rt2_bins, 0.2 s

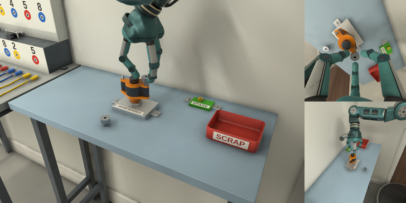R 488 198 119, 3 -3 -100, 57 -82 4, 34, tips 0 -25 153, 22 12 153, -22 13 153. Base. Camera 54 -204 393, 64 56 -52, 66 -76 -1

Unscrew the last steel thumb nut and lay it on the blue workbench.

0 128 128 127 128 128 39 197 128 128 128 128 128 128 128 128 128 128 128 128
